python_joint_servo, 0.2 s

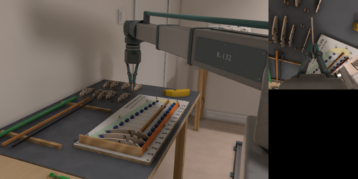R joints 45 91 179 174 0 -91 20, 625 -576 83, 1 0 -100, -91 -42 -1, 3. Torso joints 659. Camera 171 502 397, 36 -89 -29, -92 -39 2
arm.servo_j([0.788, 1.585, 0.179, 0.174, 0.005, -1.582, 0.355])
arm.gripper.move(0.003)
torso.move(0.659)

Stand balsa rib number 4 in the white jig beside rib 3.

arm.servo_j([0.755, 1.586, 0.150, 0.144, 0.002, -1.592, 0.161])
arm.gripper.move(0.000)
